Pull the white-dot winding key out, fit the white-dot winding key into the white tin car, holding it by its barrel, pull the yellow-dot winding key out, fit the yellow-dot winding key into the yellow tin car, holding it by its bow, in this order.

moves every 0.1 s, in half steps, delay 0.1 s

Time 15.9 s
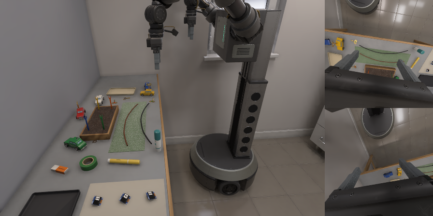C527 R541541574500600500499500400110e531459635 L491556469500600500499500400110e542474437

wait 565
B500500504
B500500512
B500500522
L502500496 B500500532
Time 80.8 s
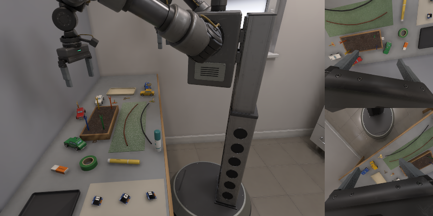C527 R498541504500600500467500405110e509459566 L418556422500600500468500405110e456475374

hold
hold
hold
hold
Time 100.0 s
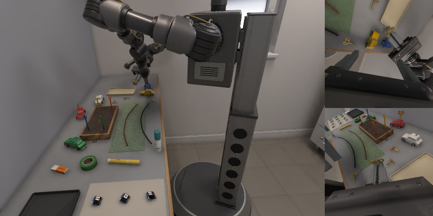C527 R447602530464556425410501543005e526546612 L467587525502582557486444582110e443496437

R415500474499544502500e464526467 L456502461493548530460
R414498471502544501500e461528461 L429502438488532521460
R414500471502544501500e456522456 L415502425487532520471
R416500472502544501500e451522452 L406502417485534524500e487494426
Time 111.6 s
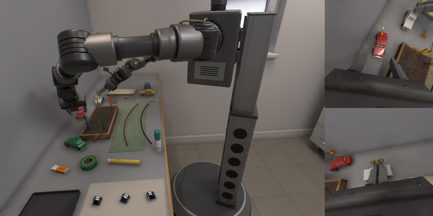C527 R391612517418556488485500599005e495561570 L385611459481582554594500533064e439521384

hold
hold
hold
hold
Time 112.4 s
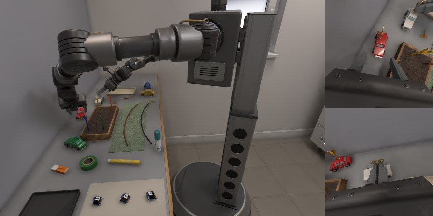C527 R391612517418556488485500599005e495561570 L385611459481582554594500533064e439521384

R502506501500500500513
R502502501
hold
hold
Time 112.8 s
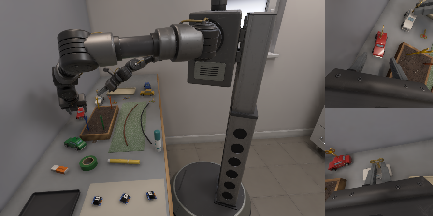C527 R391613517418556488485500599018e495561570 L385611459481582554594500533064e439521384

hold
hold
hold
R521486503
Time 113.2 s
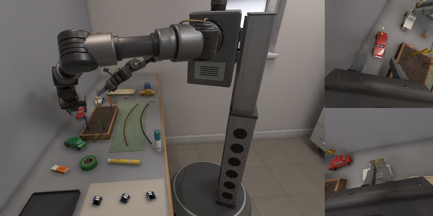C527 R391613517418556488485500599018e495561570 L385611459481582554594500533064e439521384

R540470503500500500503
R553452495501492498500
R551444479502484495500
R545434458502472490500
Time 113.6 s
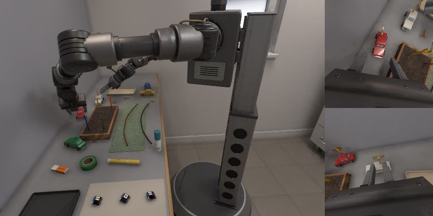C527 R398607516419557485482500598021e497560575 L385611459481582554594500533064e439521384

R539428441504464486500
R534424432505458485500
R535422430506458485500
R537422431506456485500
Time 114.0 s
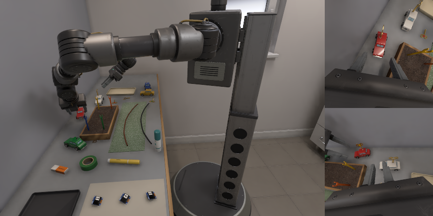C527 R405594506429563470461499592021e495551578 L385611459481582554594500533064e439521384

R539422432509456484500
R538422434509456484500
R538420434510456487500
R537424436510458487500
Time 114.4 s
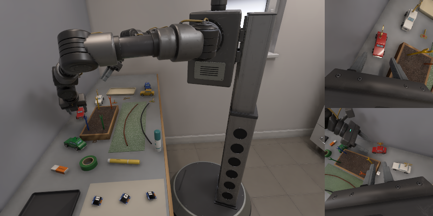C527 R412580494445571456437499578021e489538574 L385611459481582554594500533064e439521384

R537424436512458488500
R538422434512458488500
R539422436513456490500
R538424438512458492500
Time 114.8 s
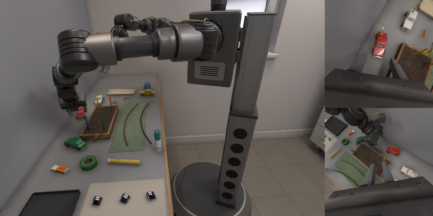C527 R419565481463578449418500558021e483522565 L385611459481582554594500533064e439521384

R537422440514458493500
R537424442514458493500e499396419
R536426444514460493500e508392414
R530438452512466497500e514404423
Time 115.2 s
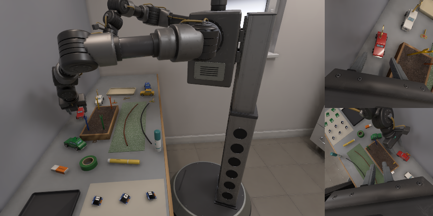C527 R426551470482584448406500533021e481506551 L385611459481582554594500533064e439521384

R524454465510476498500
R513474481504486500500
hold
hold
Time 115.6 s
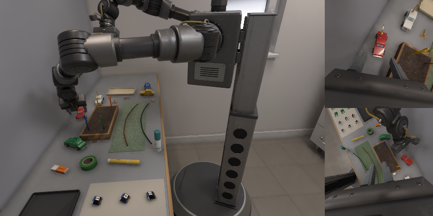C527 R430543464490587451402500519021e483492539 L385611458481582554594500533064e439522384

R499500502500500500500
hold
hold
hold
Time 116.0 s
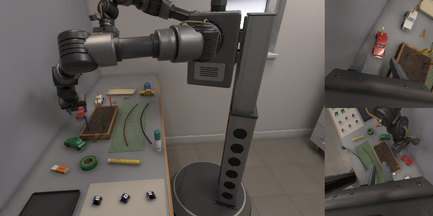C527 R430543464490587451402500519021e483491539 L385611459481582554594500533064e439522384

hold
hold
hold
hold
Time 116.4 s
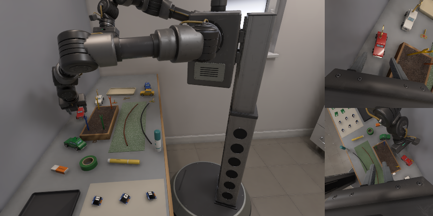C527 R430543464490587451402500519021e483491539 L385611459481582554594500533064e439522384

hold
hold
hold
hold
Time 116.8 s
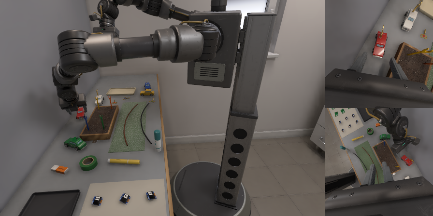C527 R430543464490587451402500519021e483491539 L385611459481582554594500533064e439522384

hold
hold
hold
hold
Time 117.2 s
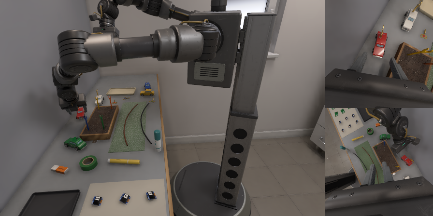C527 R430543464490587451402500519021e483491539 L385611459481582554594500533064e439522384

hold
hold
hold
hold
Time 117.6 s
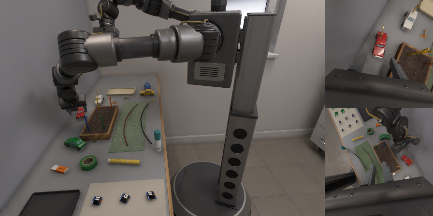C527 R430543464490587451402500519021e483491539 L385611459481582554594500533064e439522384

hold
hold
hold
hold
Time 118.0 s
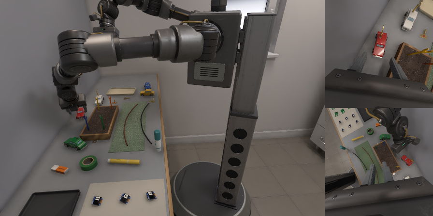C527 R430543464490587451402500519021e483491539 L385611459481582554594500533064e439522384

hold
hold
hold
hold
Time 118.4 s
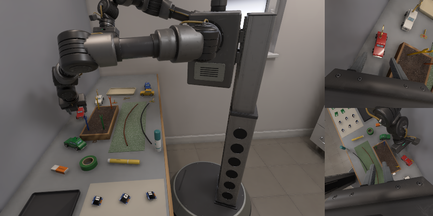C527 R430543464490587451402500519021e483491539 L385611459481582554594500533064e439522384

hold
hold
hold
hold
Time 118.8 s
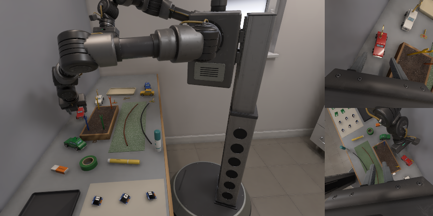C527 R430543464490587451402500519021e483491539 L385611459481582554594500533064e439522384

hold
hold
hold
hold
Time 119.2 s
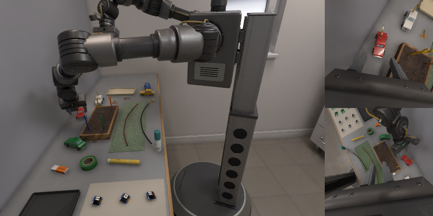C527 R430543464490587451402500519021e483491539 L385611459481582554594500533064e439522384

hold
hold
hold
hold
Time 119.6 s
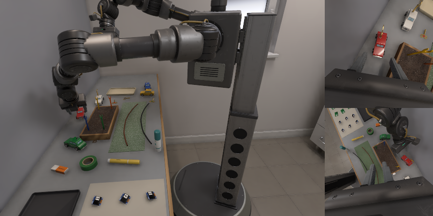C527 R430543464490587451402500519021e483491539 L385611459481582554594500533064e439522384

hold
hold
hold
hold
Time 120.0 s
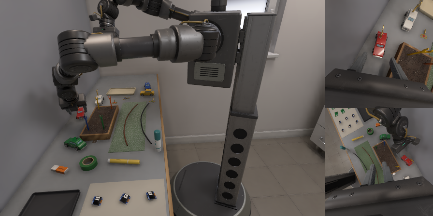C527 R430543464490587451402500519021e483491539 L385611459481582554594500533064e439522384

hold
L498514510
L494530519
L491542526500502500500
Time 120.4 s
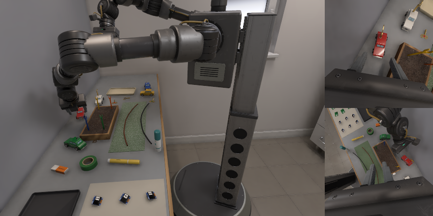C527 R430543464490587451402500519021e483491539 L385613460481582554594500533064e439522385

L490542528
L491538526
L494534524
L494522513
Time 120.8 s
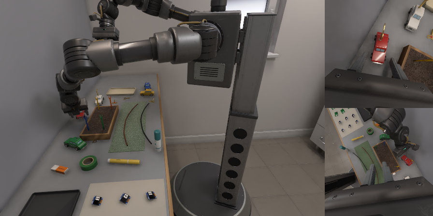C527 R430543464490587451402500519021e483491539 L383620465482582554595500532064e437528392

L499512508
hold
hold
hold
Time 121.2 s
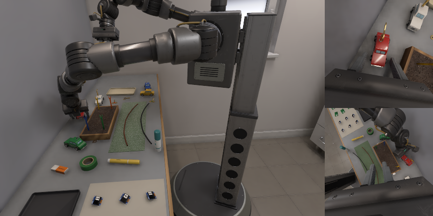C527 R430543464490587451402500519021e483491539 L382623466482582554595500532064e437531394

L500500500500500500474
hold
hold
hold
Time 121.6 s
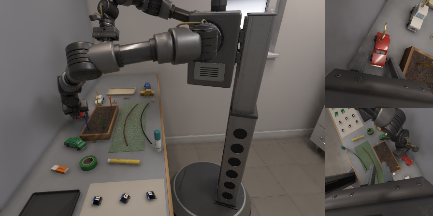C527 R430543464490587451402500519021e483491539 L382623466482582554595500532050e437531394

hold
hold
hold
hold
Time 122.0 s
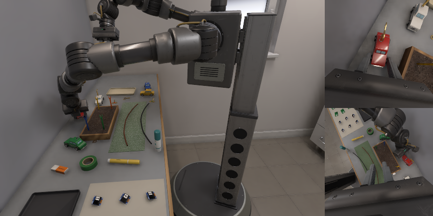C527 R430543464490587451402500519021e483491539 L382623466482582554595500532045e437531394

R500502500 L500496500
R498520490 L500478500
R497540477 L500454500
R495564463 L500426500
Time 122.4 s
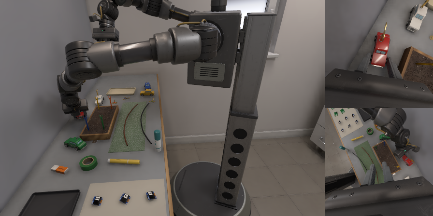C527 R429545463490587451402500519021e483492539 L382621466482582554595500532045e437530394

R493574456 L501410498
R494568460 L509394495500502500500
R495550472 L520390489500506500500
R498526486 L546402475500516500500
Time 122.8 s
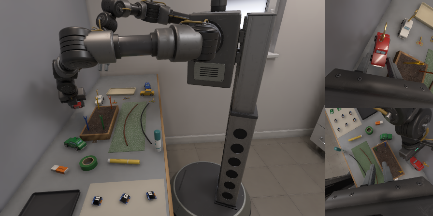C527 R428558456490587451402500519021e481500533 L383604465482582554595500532045e437520390

L572426460500524500500
L591452446500532500500
L602470438501536498500
L607480436499538497500e541486417
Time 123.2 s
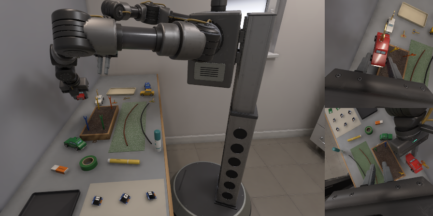C527 R428560455490587451402500519021e480502531 L396591458489582556599501517045e442509377

L607482436499536497500e543494416
L605480439501536498500e546494422
L601480440501536498500
L585486450500530500500
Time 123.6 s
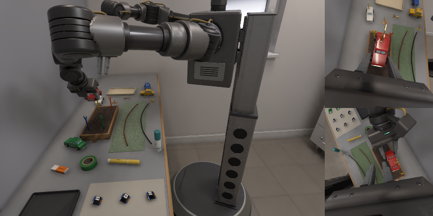C527 R428560455490587451402500519021e480502531 L416587446503582557600501494045e450507361

L562490464498522499500e528506462
L535496480499512497500e516514474
L515498491e507510490
hold
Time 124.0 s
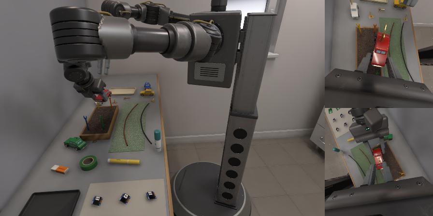C527 R428560455490587451402500519021e480502531 L426585439511582556598500482045e456507353

hold
hold
hold
hold
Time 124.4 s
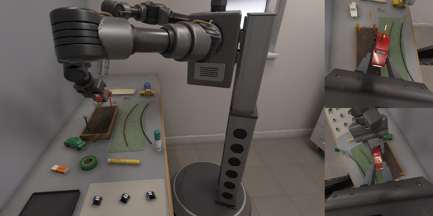C527 R428560455490587451402500519021e480502531 L426585439511582556598500481045e456507353

R499520488
R496540479
R495550472
R495542476500498500500 L500500500
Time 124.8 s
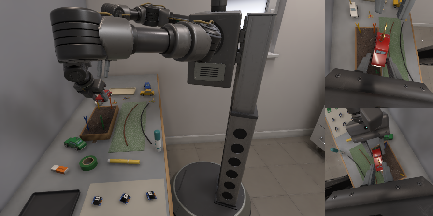C527 R427565452490587451402500519021e480504530 L426585439511582556598500481045e456507353

R497528483
R499514493
hold
hold
